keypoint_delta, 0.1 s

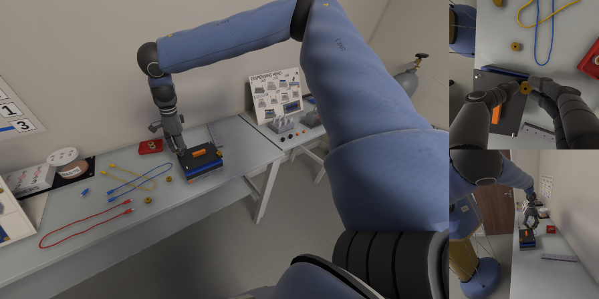R -202 472 532, 0 100 0, -62 0 78, 17, tips 0 -21 177, 15 16 177, -15 20 178. Base. Camera 592, 0 66 75, 100 0 0

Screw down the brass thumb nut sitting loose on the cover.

R501498501513501503487501497t500497500i500504500m500503500 B500500500
